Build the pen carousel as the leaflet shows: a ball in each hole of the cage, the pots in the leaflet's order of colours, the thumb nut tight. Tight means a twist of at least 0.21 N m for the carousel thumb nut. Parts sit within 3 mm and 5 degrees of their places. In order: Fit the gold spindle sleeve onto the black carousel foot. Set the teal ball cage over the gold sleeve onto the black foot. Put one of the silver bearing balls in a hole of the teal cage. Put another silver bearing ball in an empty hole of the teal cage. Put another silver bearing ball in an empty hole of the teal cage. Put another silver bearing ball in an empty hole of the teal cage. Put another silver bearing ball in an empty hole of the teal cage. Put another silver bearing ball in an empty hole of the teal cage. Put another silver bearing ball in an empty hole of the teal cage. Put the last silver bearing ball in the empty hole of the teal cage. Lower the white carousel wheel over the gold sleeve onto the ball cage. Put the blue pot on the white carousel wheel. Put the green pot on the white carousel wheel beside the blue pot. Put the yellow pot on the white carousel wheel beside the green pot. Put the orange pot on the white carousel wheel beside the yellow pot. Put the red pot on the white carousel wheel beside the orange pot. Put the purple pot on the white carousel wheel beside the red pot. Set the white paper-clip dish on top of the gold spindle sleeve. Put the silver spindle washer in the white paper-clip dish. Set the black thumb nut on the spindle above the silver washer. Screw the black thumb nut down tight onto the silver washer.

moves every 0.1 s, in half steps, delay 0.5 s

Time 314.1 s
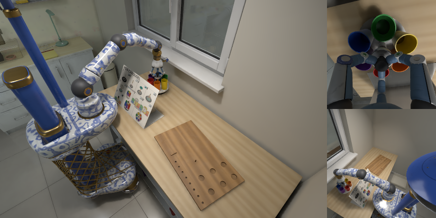C545 R489700548500600500483500401023t500481631i518509632m483510632e433606496

hold
Rt500507496i486494491m512493492
R497500503500496500500t500503499i495498498m505497498
R497500503500484500500t500499500i500500501m500500501
R496498502500468500500t500499500i501500500m499500500
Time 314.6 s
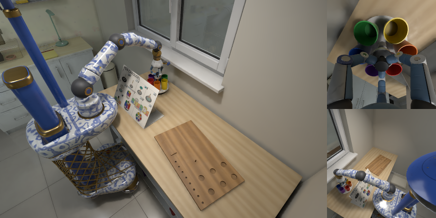C545 R489700548500600501438501422023t500481631i518509632m484510632e431606498

R496500502500436500500t500498499i501500499m499501499
R498500501500408500500t500498500i501500499m498501499
R500500500500392500500t500496500i501500499m497502500
R500500500499390498500t500498500i501499499
R502500499499390498500
R502498499500392500500
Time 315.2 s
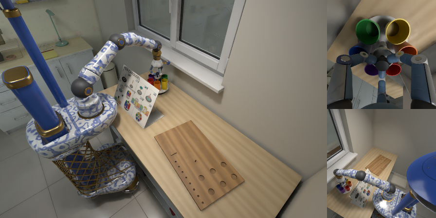C545 R489699548501600501451501413027t500479632i520511634m482511633e432606497

R502500499500392500500
R499500498500394500500t500499501i500501500m499500500
R500500500500392500500
R502498499500392500500t500503501i498500500m502498500e522502480
R502498499500394500500t500505501i496498501m504497501
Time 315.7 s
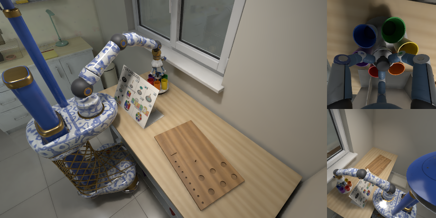C545 R488699549500600500545500411032t500476631i522512632m480513632e436606494

R499500498500400500500i496498500m504498500
R500500500500436500500t500501500i496498500m499501500
R500500500500482500500t500498500i495497500
R500500500500538500500
R500500500500578500500t500502498i498499498m504498498
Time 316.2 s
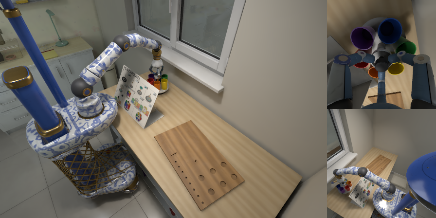C545 R489699548500600500599500489031t500477632i521512632m479512632e441606489

R500500500500596500500t500507497i492496494m510494495
R499500498500602500500t500512494i486493489m516490490
R499500498501600502500t500512493i483492487m518489487
R497500499501592502500m517489488
R497498499500560500500
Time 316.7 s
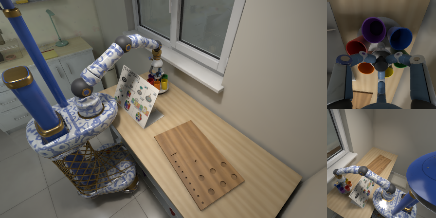C545 R488699549500600500600500508028t500478633i517509633m479512633e441606490

hold
R497498499500504500500m515488489
hold
R497498499500506500500
R497498499500540500500i482494489
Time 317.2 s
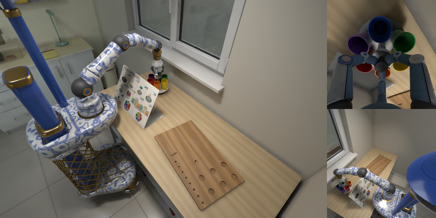C545 R489700548500600500571500429023t500481631i517507631m482512632e437606493

R496498500500576500500
R496498500500594500500
R496498500500600500500
R494498500500600500500
R494498502500594500500
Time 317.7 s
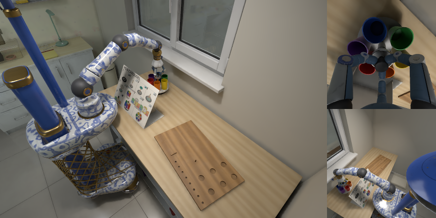C545 R489700548500600500563500422023t500481631i517507631m482512632e437606493

R494498502500560500500i481495488
hold
hold
hold
R494500502t500505497i490497495m508493495
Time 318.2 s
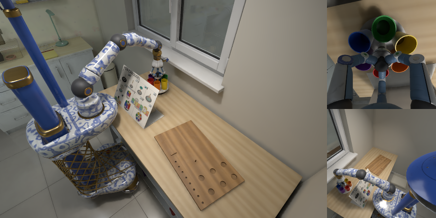C545 R489699548500600500481500402023t500481631i517507632m483512632e432606497

R493500503501496502500t500500499i499500500m501500500
R493500503501486502500t500499500i501500500m499500500
R494500502500468500500t500499500i500501500m499501500e508498492
R496500502499436498500t500498500i500501499m498501500
R498500501500404500500t500497500i500500499m497501500
R499500503500388500500t500496500i501500499m498501500
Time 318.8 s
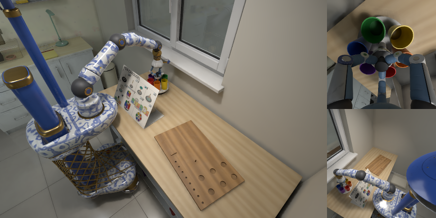C545 R489699548500600500465500406024t500481631i518507632m482512632e432606497

R501500502500386500500t500498500i501499499
R500498500500388500500i501499499
R499498498500388500500
R499498498502388499500i501501500m500499500
R502500499502388499500t500502501i498502501m501497500
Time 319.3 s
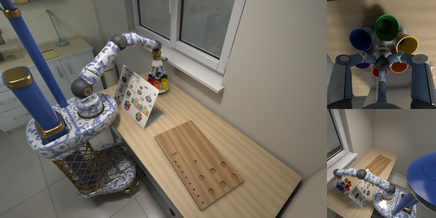C545 R488699548500600500528500404031t500477632i521510632m480514632e435606495

R502500499499388498500t500504501i496501501m503496500
R502498499499396498500t500504501i496500501
R500498500500434500500t500504500i496498500m499500500
R501500502500482500500t500498500i496498500m499501500e510504494
R500500500500538500500i498499500
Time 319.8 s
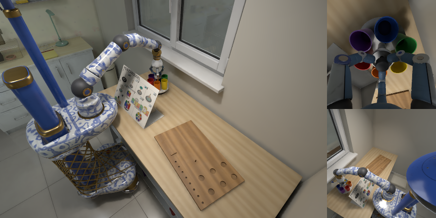C545 R488699548500600501597500476032t500477632i522510632m479513632e439605490

R500500500501578502500t500504497i495497497m508496496
R500500500501596502500t500509495i490495493m513493493
R500500500501600502500t500512493i485493489m517490489
R497500499500600500500t500511494i484493489m517490489
R498498501500594500500t500511493i483493488m517489488
